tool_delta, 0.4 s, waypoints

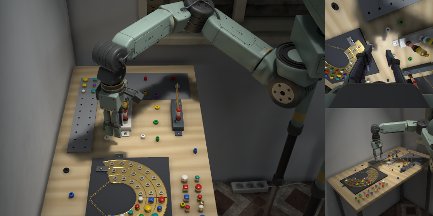R -120 832 887, 2 100 1, 28 -1 96, 37. Camera 1731, 1 65 76, 100 -2 0

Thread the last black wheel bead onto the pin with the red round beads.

R599393550501501527518
